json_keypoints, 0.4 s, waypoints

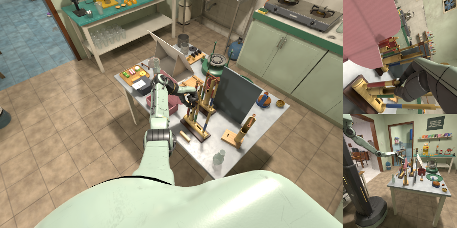R 477 -517 201, -54 -9 -84, 0 -99 11, 0, tips 20 45 148, 22 67 150, 8 54 76, -13 52 68. Base. Head -39 55. Camera 86 -46 974, 45 -36 -82, -63 -78 0
{"arm": {"points": [541.8, -506.8, 301.4, 477.4, -507.3, 199.6, 477.4, -527.2, 201.7], "thumb": [19.9, 45.4, 148.4], "index": [22.1, 66.7, 149.9], "middle": [8.1, 54.0, 76.0], "ring": [-13.4, 52.2, 67.7]}, "base": [0.0, 0.0, 0.000], "head": [-0.680, 0.961]}

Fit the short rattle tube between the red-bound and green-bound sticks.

{"arm": {"points": [540.0, -507.3, 297.4, 477.3, -506.7, 194.6, 476.9, -526.6, 196.7], "thumb": [21.4, 52.9, 145.9], "index": [23.6, 59.2, 147.4], "middle": [8.0, 53.1, 76.4], "ring": [-13.4, 52.3, 67.7]}, "base": [0.1, 0.0, 0.000]}
